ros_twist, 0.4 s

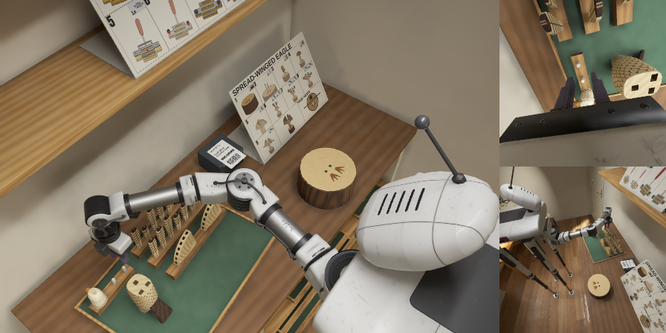R 831 205 986, -1 -1 -100, -99 -10 1, 30. Base. Camera 118 504 2209, 39 -49 -78, -79 -61 -1

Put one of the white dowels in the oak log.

twist: {linear: {x: 0.027, y: -0.002, z: -0.095}, angular: {x: 0.00, y: 0.00, z: 0.00}}
gripper: {position: 0.030}
cmd_vel: {linear: {x: 0.000, y: 0.000}, angular: {z: 0.000}}
